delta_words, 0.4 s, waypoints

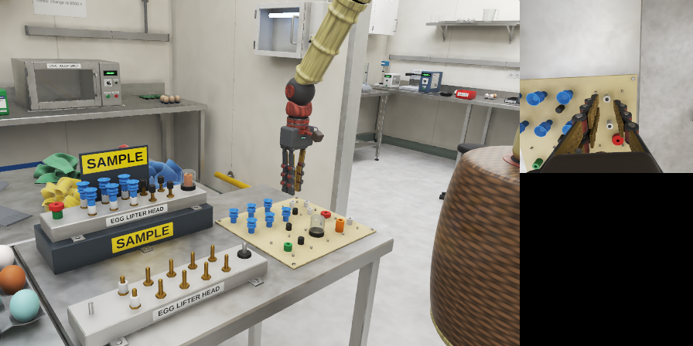R 118 396 1121, 0 100 -1, 76 1 65, 27. Base. Camera 1319, 1 31 95, 100 -5 0

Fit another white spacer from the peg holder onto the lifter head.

R right 1 down 42 tipaway 0 B500500500
